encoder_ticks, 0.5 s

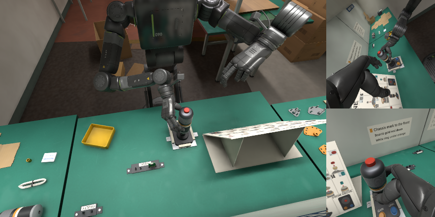R joints 46 23 -62 112 4 -80 118, 514 0 138, 39 58 -71, 83 -56 0, 49, tips 16 14 124, 24 78 125, 7 78 125, -10 40 62, -21 40 56. L joints 70 41 -33 96 94 -100 -24, 460 192 321, 0 0 -100, -27 96 0, 75, tips 15 -2 124, 23 -92 125, 6 -92 125, -10 -40 66, -22 -39 59. Torso joints 315. Base. Camera 854 -130 734, -59 7 -81, 16 99 -2
2570,2313,1338,3324,2093,1139,3389,49,16,14,124,24,78,125,7,78,125,-10,40,62,-21,40,56,2841,2513,1674,3143,3113,914,1771,75,15,-2,124,23,-92,125,6,-92,125,-10,-40,66,-22,-39,59,315,0,0,2048

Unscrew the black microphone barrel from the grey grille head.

2730,2471,1245,3182,2698,1610,2837,34,17,43,118,23,62,122,6,64,122,-10,41,58,-21,41,52,2841,2515,1675,3145,3114,913,1772,76,15,-1,124,23,-92,125,6,-92,125,-10,-40,66,-21,-39,59,315,0,0,2048
